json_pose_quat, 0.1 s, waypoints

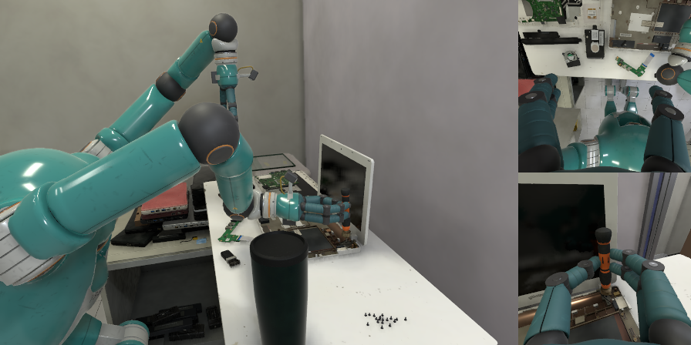R 694 -100 98, 95 -29 -6, -29 -96 1, 9, tips 0 -13 145, 12 13 146, -12 13 146. L 493 178 272, 0 0 -100, 0 -100 0, 126, tips 0 75 145, 12 -74 147, -12 -74 147. Camera 392 -761 411, 17 94 -30, 98 -20 -6
{"right": {"position": [0.694, -0.100, 0.098], "rotation": [0.105, 0.719, -0.105, 0.679], "gripper": 0.009, "thumb": [0.000, -0.013, 0.145], "index": [0.012, 0.013, 0.146], "middle": [-0.012, 0.013, 0.146]}, "left": {"position": [0.493, 0.178, 0.272], "rotation": [0.000, 1.000, 0.001, 0.000], "gripper": 0.126, "thumb": [0.000, 0.075, 0.145], "index": [0.012, -0.074, 0.147], "middle": [-0.012, -0.074, 0.147]}}

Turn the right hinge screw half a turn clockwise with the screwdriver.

{"right": {"position": [0.694, -0.098, 0.094], "rotation": [0.160, 0.711, -0.162, 0.665], "gripper": 0.000, "thumb": [0.000, 0.012, 0.131], "index": [0.012, -0.006, 0.136], "middle": [-0.012, -0.007, 0.137]}}
